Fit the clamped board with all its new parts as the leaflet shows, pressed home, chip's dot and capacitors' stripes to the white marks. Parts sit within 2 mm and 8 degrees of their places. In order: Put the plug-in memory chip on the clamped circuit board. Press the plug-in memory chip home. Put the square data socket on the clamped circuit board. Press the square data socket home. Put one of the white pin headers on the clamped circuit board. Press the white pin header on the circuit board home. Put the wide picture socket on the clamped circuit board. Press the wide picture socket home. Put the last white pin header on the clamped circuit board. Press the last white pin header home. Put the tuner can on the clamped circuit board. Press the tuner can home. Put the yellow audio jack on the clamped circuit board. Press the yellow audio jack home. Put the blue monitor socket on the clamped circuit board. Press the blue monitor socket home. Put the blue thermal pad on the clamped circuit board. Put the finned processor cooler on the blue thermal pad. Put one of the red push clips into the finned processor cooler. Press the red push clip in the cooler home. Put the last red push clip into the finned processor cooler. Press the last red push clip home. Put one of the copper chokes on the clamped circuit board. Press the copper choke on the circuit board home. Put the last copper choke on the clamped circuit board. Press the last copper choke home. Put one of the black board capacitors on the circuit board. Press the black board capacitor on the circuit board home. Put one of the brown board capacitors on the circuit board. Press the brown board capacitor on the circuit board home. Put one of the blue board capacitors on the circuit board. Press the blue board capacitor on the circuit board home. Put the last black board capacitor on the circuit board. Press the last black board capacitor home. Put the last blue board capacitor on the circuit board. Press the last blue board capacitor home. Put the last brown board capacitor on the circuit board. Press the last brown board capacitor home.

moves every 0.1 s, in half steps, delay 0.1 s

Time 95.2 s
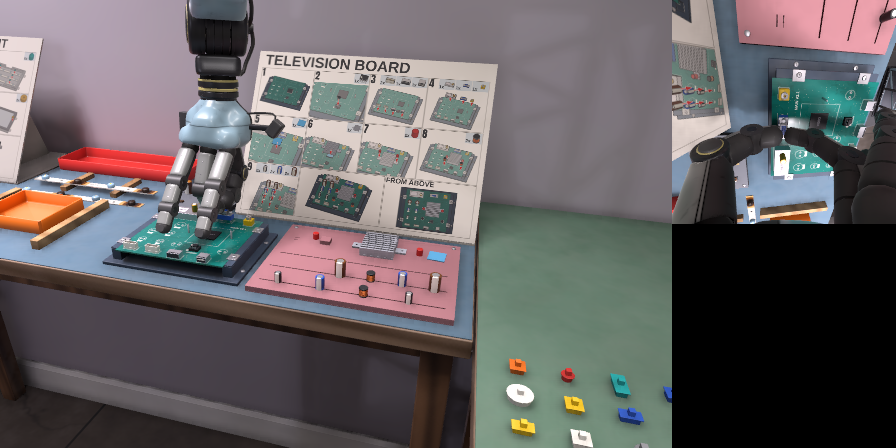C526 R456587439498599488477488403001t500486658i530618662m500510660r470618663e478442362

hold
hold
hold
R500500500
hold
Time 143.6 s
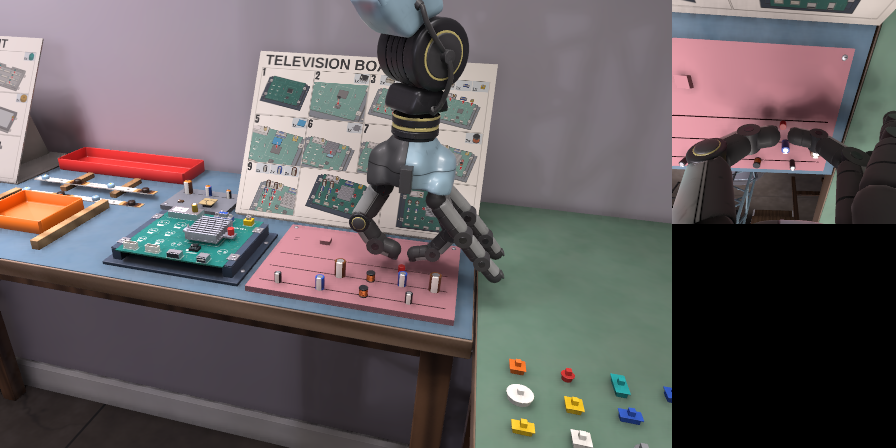C526 R527590410500600500597500477008t500483658i530625657m500515660r470622659e462435369

hold
hold
hold
hold
R498506502500502498500
R496512502
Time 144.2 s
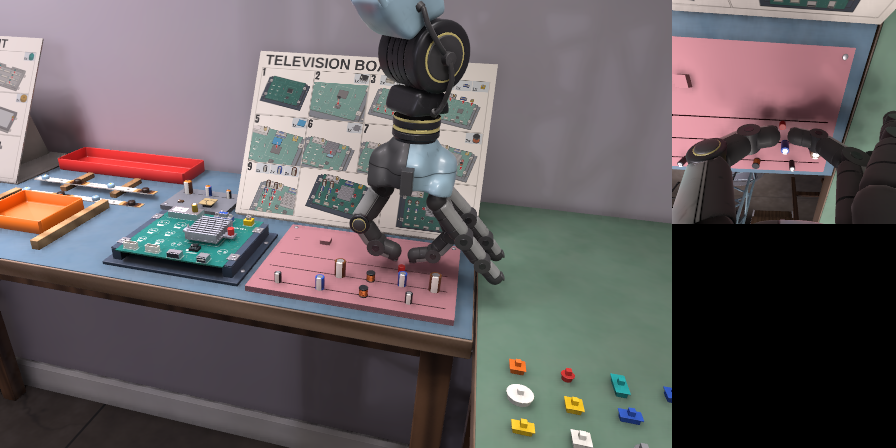C526 R527590409500600500597500477008t500483658i530625657m500515660r470622659e463435369

R496514500
R500512500
R502508500
hold
R500500500
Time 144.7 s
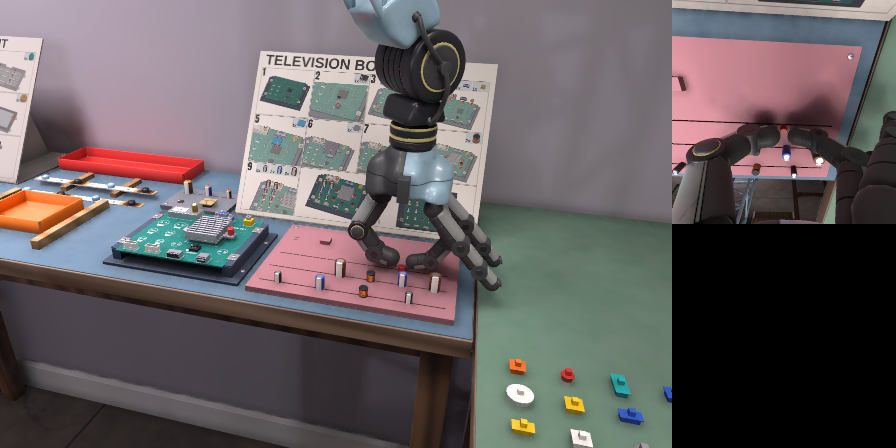C526 R527593410501600500597499476008t500483658i530625657m500515660r470622659e463436370

Rt500502500m500498500r500503497
Rt500505500m500495500
Rm500495500
Rt500505500m500495500r500503497
Rt500500499m500498499
Ri500498502r500502498
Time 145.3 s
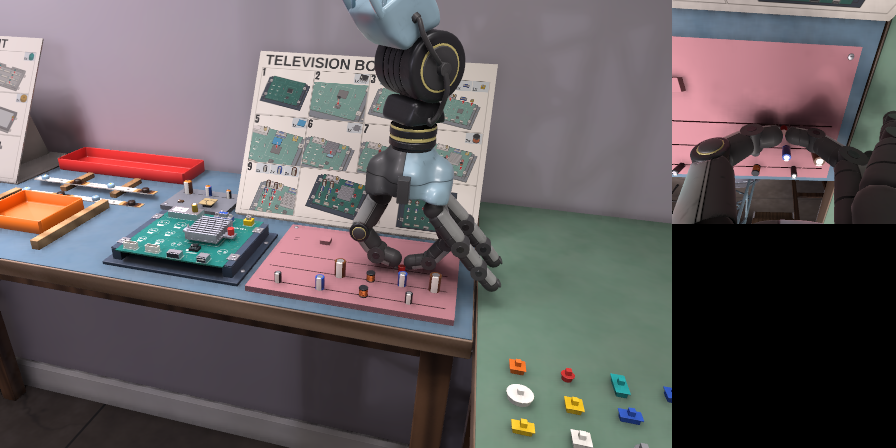C526 R527593410501600500597499476002t500486659i530625657m500512661r470621660e463436370

R500502500i500497503r500502498
Rr500502498
hold
hold
R500498500
R500494500
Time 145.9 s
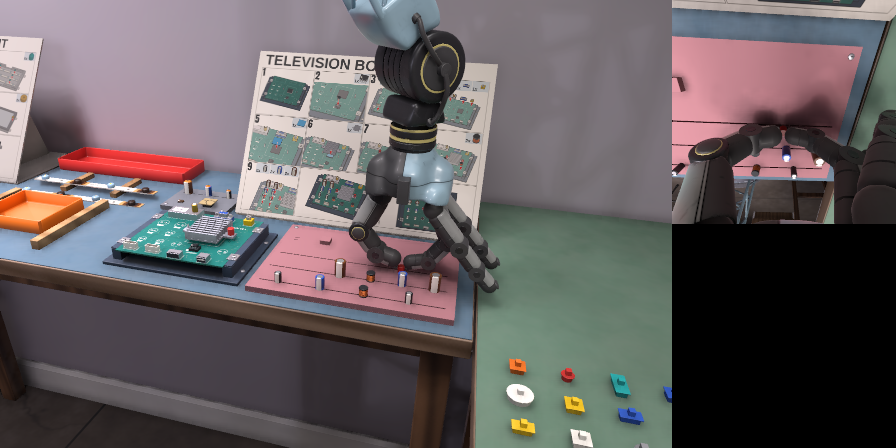C526 R527593410501600500597499476003t500485658i530622660m500511661r470619662e463436370

R500486500
R498480500
R496470500500498500500
R490462501500494500500
R474454506500486500500
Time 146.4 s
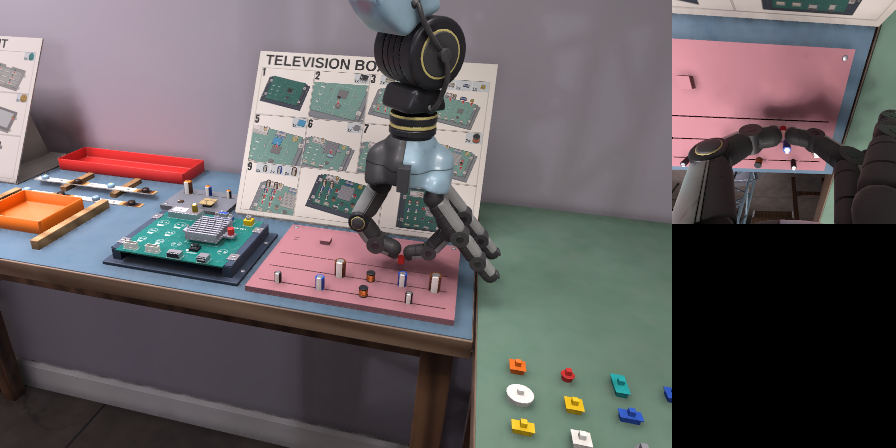C526 R526588410501600501597499477003t500485658i530622660m500511661r470619662e461434369

R455456510500476500500
R427470516500460500500
R407484521498448500500
R394494524498442500500
R388498525498440500500
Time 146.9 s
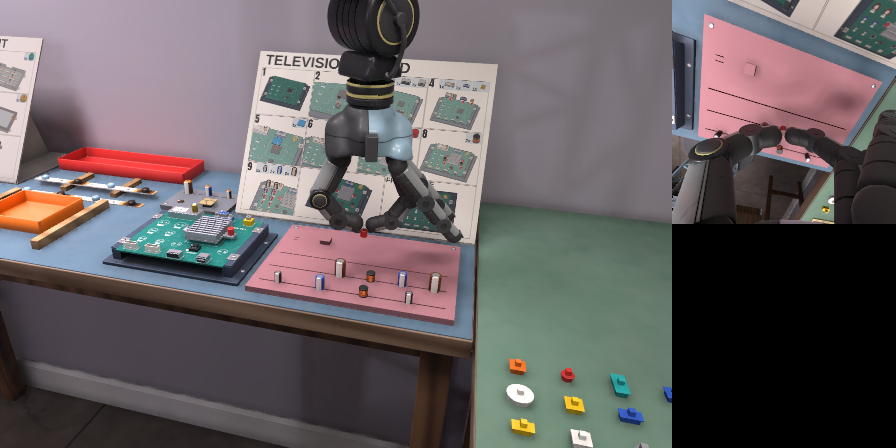C526 R510581413502600501600498508003t500485658i530622660m500511661r470619662e453424365

R385500523500438502500
R386500525500436502500
R388500525500438502500
R388500525498438500500
R388498525498438500500
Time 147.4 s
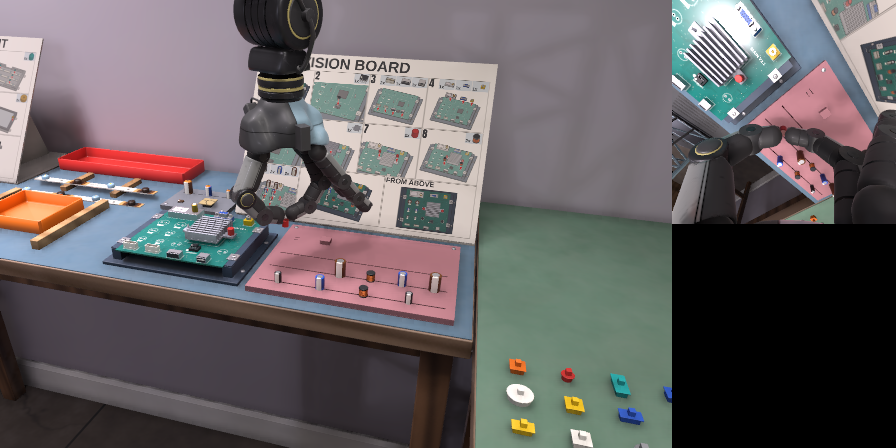C526 R481581420501600501580498559003t500485658i530622660m500511661r470619662e443418364

R386498525500438502500
R390500525500440502500
R395500522500442502500
R411504521500452500500
R429508515500462502500
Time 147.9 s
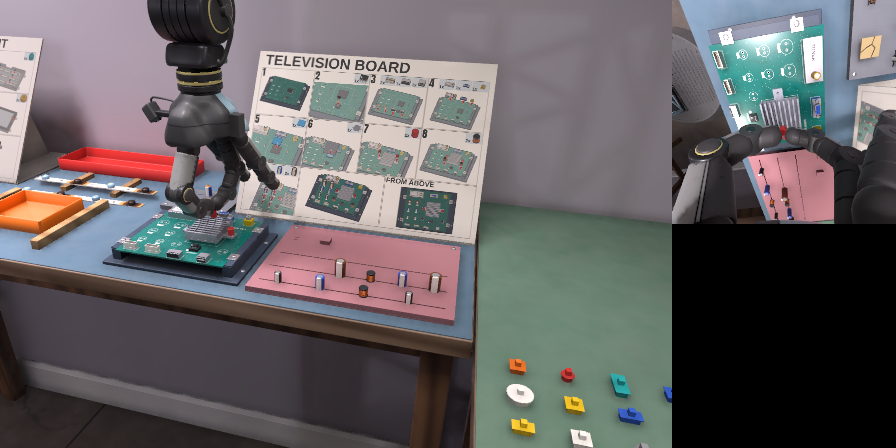C526 R453581426501600501539499592003t500485658i530622660m500511661r470619662e434415365

R456518507498476502500
R478524504500488502500
R492518503500496500500
hold
hold
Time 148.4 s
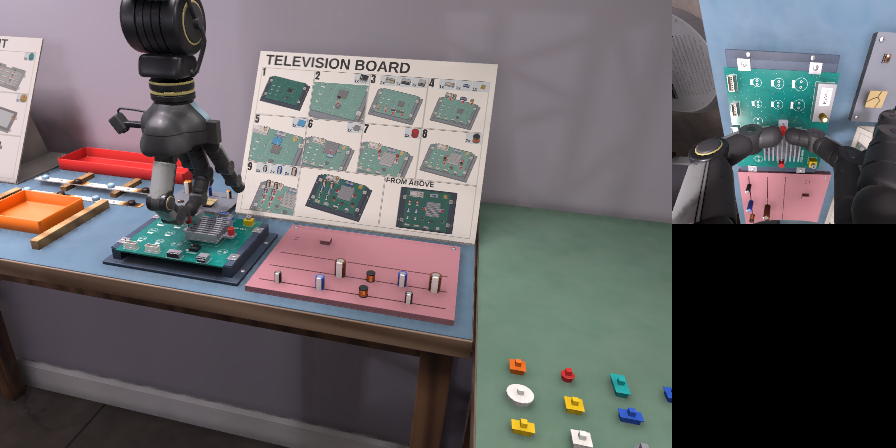C526 R445585428500600501524499597003t500485658i530622660m500511661r470619662e431417369

hold
hold
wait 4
R498502500
R498506500
R498506500
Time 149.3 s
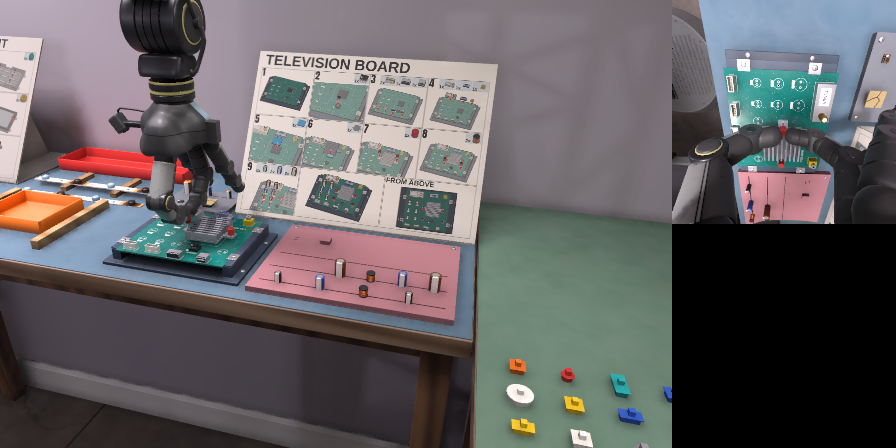C526 R445585428500600501524499597003t500485658i530622660m500511661r470619662e431417369

R500506500
R500504500
R500506500
R500506500
hold
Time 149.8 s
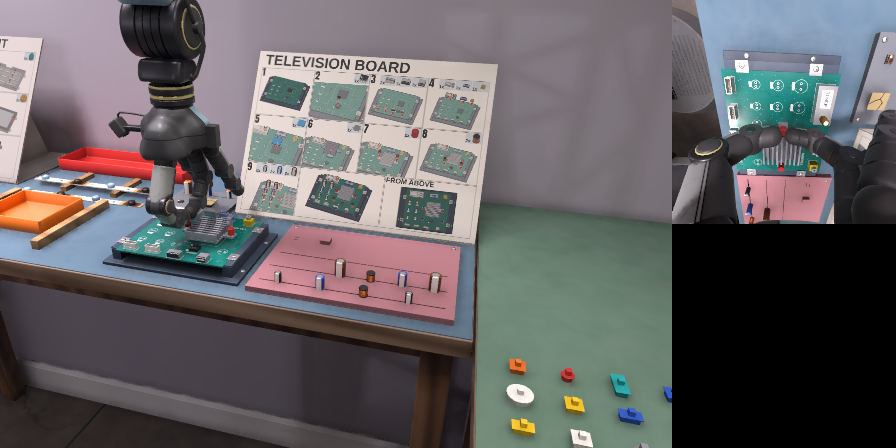C526 R445586428500600501524499597003t500485658i530622660m500511661r470619662e431418370

R500502500
hold
hold
hold
Rm500499499r500502499
Rt500500499m500499500r500501500
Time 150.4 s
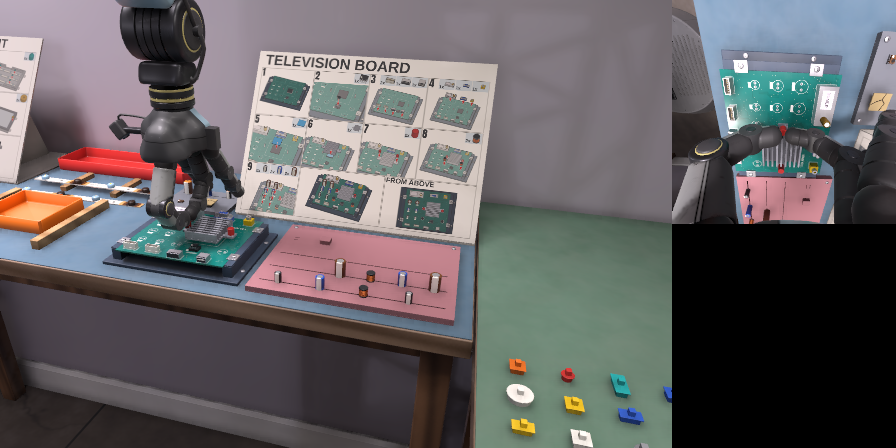C526 R445587428500600501524499597003t500485658i530622660m500511660r470619662e431419370

Rt500499500m500501500
hold
Rt500498500m500502500
Rt500499500i500502499m500502500r500503498
R500496500i500502498r500504496
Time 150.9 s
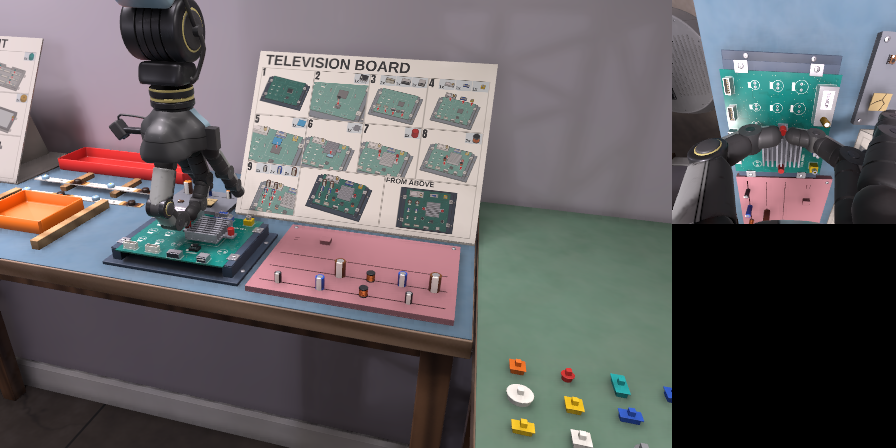C526 R445587428500600501524499597004t500484658i530622660m500512660r470619662e431419370

R500492500i500502498r500504496
R500490498t500504500i500503497m500496499r500504496
Rt500505500m500494499
Rm500495500
R502502500t500504500m500496500
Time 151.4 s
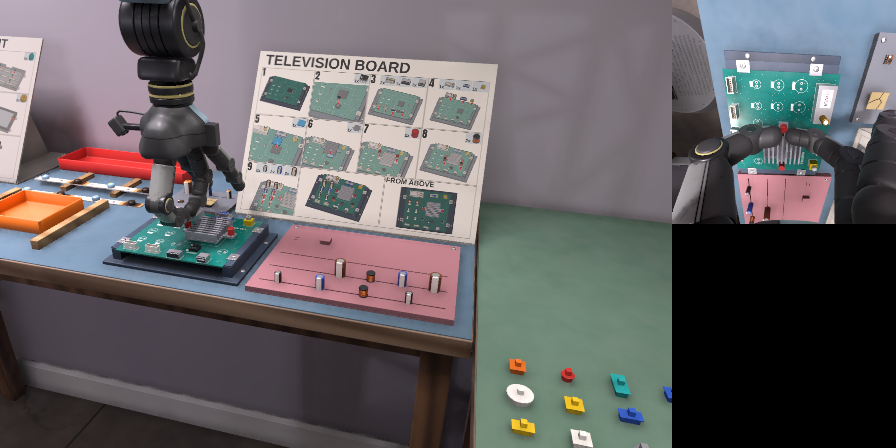C526 R445586428500600501524499597001t500486658i530621660m500510660r470624657e431418369

R502504498t500499500i500503497m500499500
R502506498t500500499i500502498m500499499r500498502
R500508500t500500499m500498499r500497503
R500512500i500502498r500497503
R500514500i500502498
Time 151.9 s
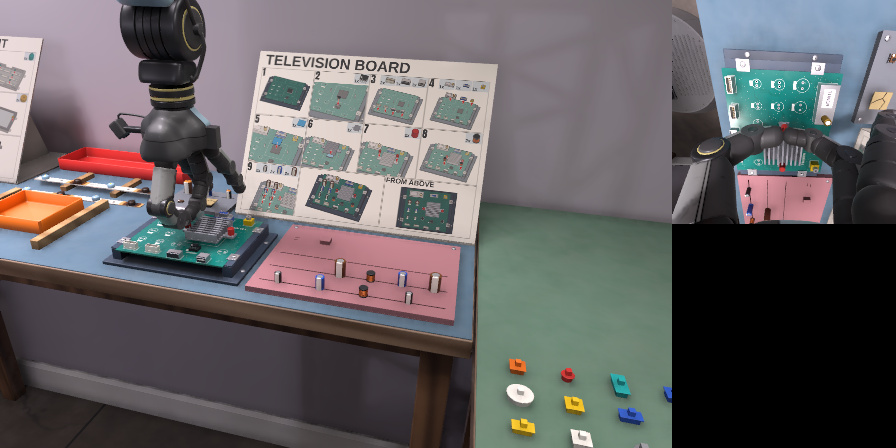C526 R445587428500600501524499597000t500487657i530620661m500508660r470623658e431418370

R500518500r500498502
R500520500
hold
hold
Rt500501502r500501499
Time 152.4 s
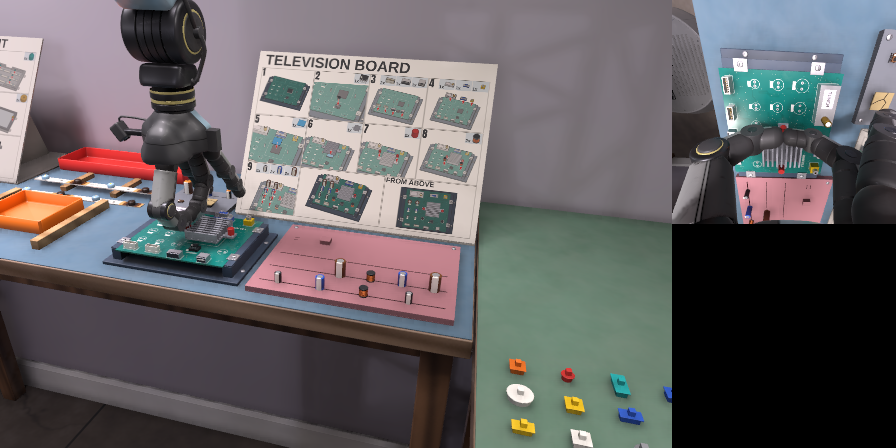C526 R445588428501600501524499597000t500488656i530618663m500508658r470621660e432419371

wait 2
R498506498t500505500i500503497m500493498r500498501
R498496498t500510496i500501499m500484492r500495504
R498486498t500516491i500498502m500476484r500492506
R500478498t500516490m500475482r500493505
R508476495500502500500t500510494i500501499m500482488r500499501
R519480490500508500500t500500499i500506495m500497497r500507495
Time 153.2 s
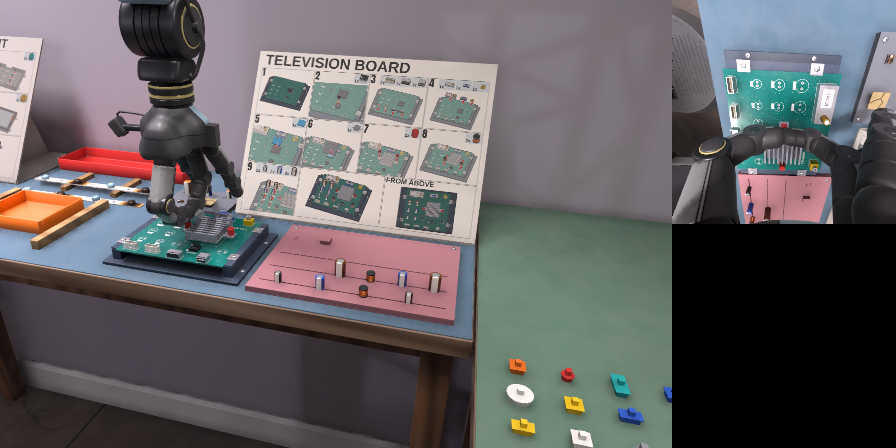C526 R445585427500600501524499597000t500490656i530616665m500506658r470614666e431417369

R543488481500518500500t500492501i500508493m500509501r500511492
R562494471502528500500t500492501i500507493m500510501r500508493
R583500460502536498500i500504496
R597500452502542498500t500497501m500504501r500503497
R604500448502546498500r500505496
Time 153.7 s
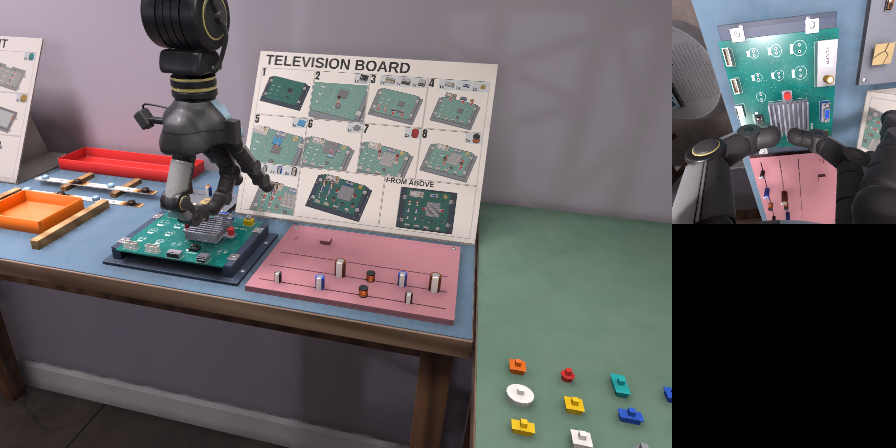C526 R457582422501600502541498591009t500483657i530623658m500515659r470621660e435415364

R606500448502546498500
R606500448502546498500r500502498
R604500448502546498500
R604500448502546498500
R604500448500546498500
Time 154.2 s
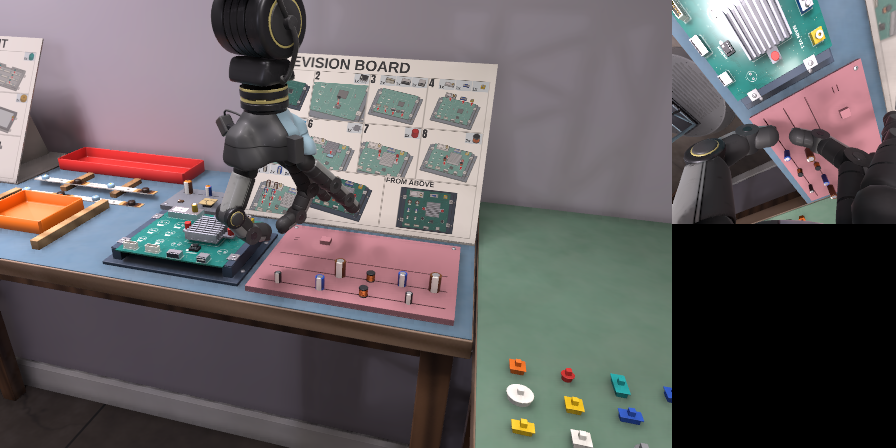C526 R484582408503600503574496567012t500481658i530624657m500516660r470625657e445415359

R600502450500546498500
R597504452502542498500
R577514462502534498500
R556524472500524498500
R531534486500514498500
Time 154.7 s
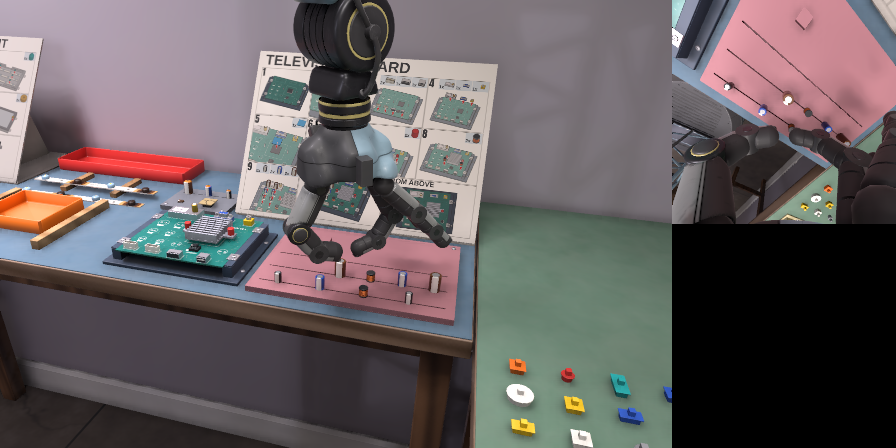C526 R508583396505600502594495535012t500481658i530624657m500516660r470625657e456418356

R515534493500508498500
R506522496
hold
hold
hold
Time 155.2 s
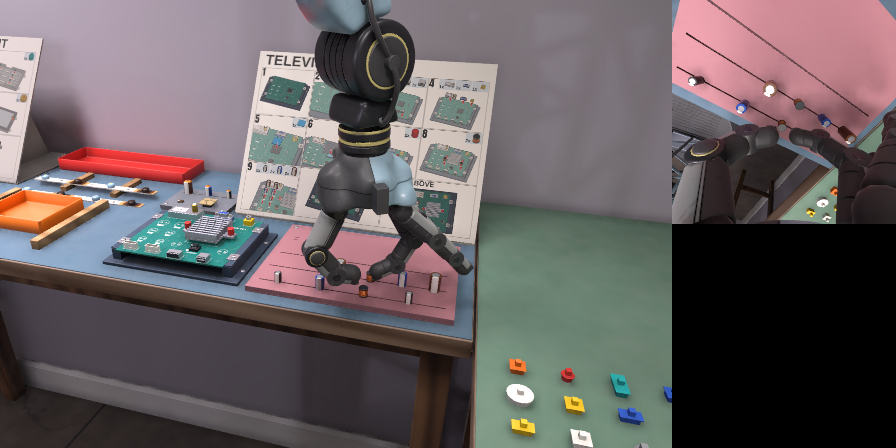C526 R513590394506600502596494528012t500481658i530624657m500516660r470625657e460422358

hold
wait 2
R500508500
R500514498
R500516498
R500512500
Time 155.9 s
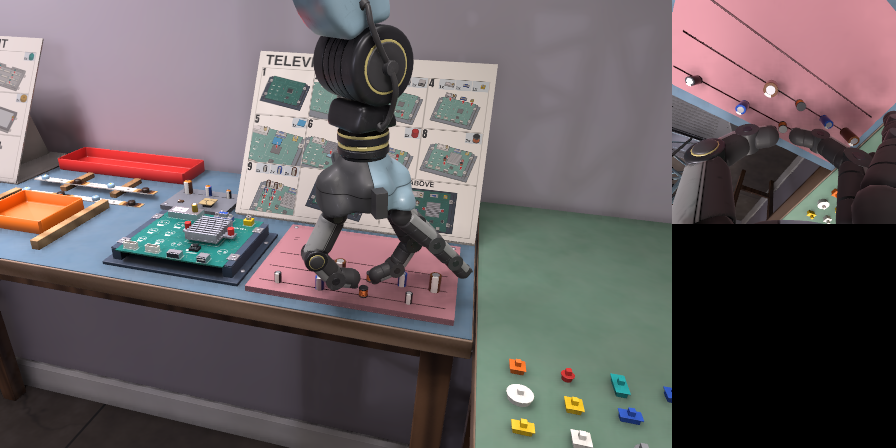C526 R513591394506600502596494528012t500481658i530624657m500516660r470625657e460423359

R500508500502500500500
hold
R502502500
hold
Rt500502500m500499500
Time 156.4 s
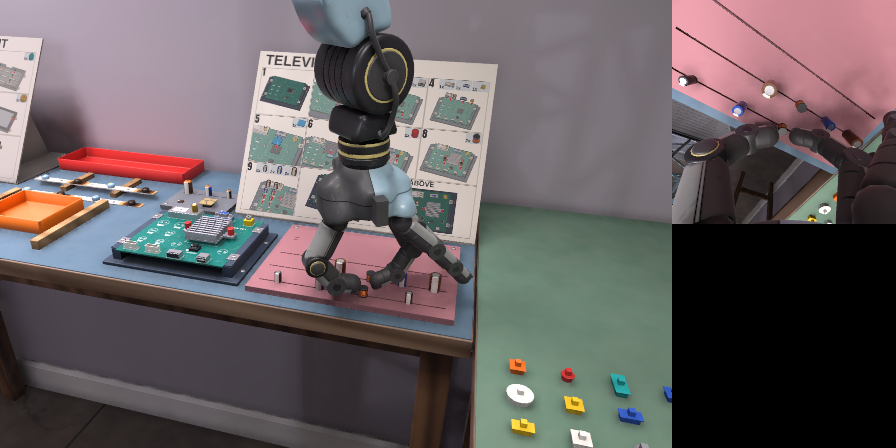C526 R513593394506600502596494528012t500481658i530624657m500516660r470625657e462424359

Rt500505500m500495500
hold
R498500500t500504500m500495500
Rt500499500m500499500
Rt500500499i500498502m500499499r500498502
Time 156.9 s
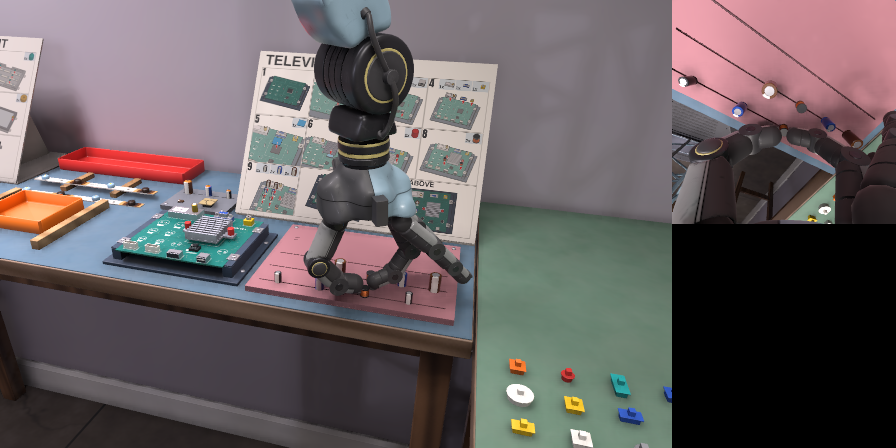C526 R513593394506600502596494528005t500485658i530624657m500513661r470625657e462424359

Ri500496503r500496504
Rt500501499i500496504m500498499
Ri500496503r500498502
Ri500497503
hold
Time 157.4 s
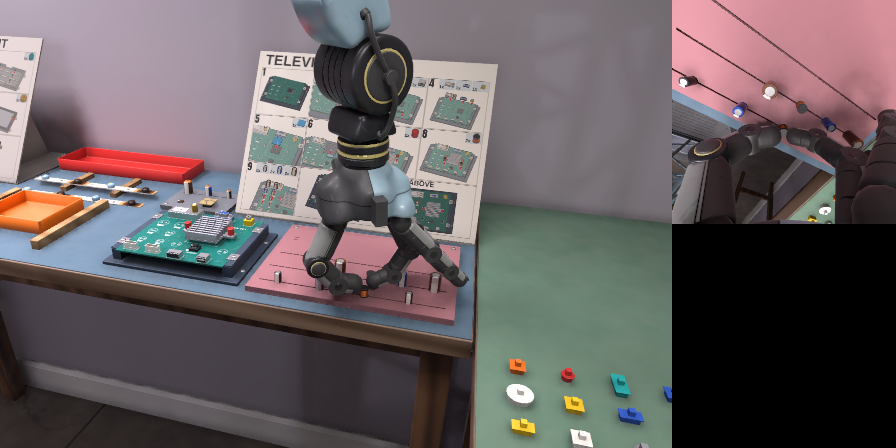C526 R513593394506600502596494528005t500484658i530619661m500513660r470621661e462424359

hold
R500496500
R500492500i500501499
R500488500
R500482500
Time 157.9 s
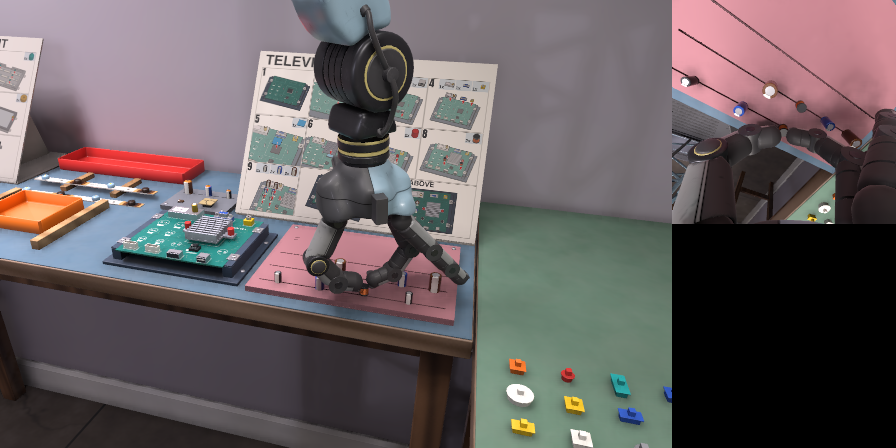C526 R513592394506600502596494528005t500484658i530619662m500513660r470621660e461424359

R496472500i500499501
R490464503
R477464508
R461468515i500501499
R438480523
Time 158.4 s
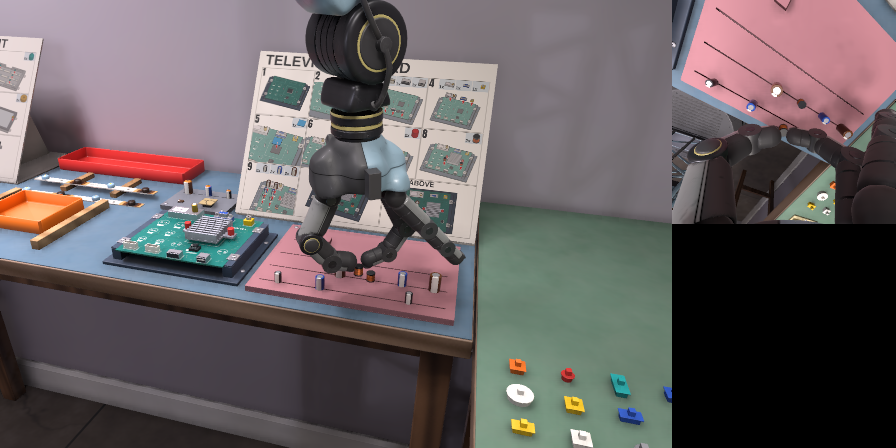C526 R510585395506600503596494528005t500484658i530619662m500513660r470621660e457419356

R418488532
R404498535i500499500
R401498538
R399500538
R399500538
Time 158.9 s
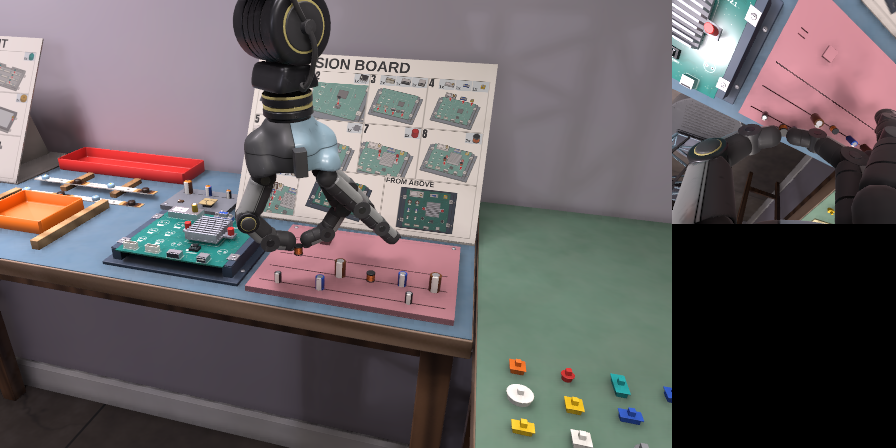C526 R488582403506600503596494528005t500484658i530618662m500513660r470621660e443415360

R401502538
R408500535
R424504528500500502500
R443510520
R465518513
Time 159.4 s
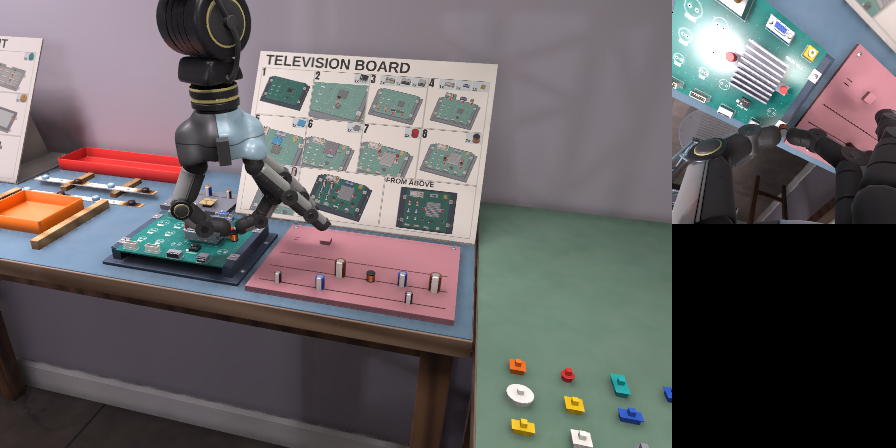C526 R465583412506600503596494528005t500484658i530618662m500513660r470621660e427413366

R481522508
R494516502
R500506500
hold
hold
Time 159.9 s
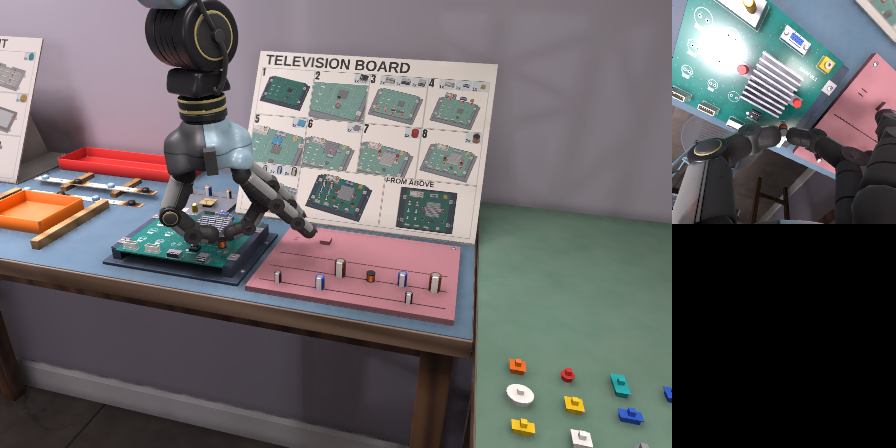C526 R462587413505600503596494528005t500484658i530618662m500513660r470621660e425416369

hold
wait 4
R500502500
R500506502
R500506502
R500504500
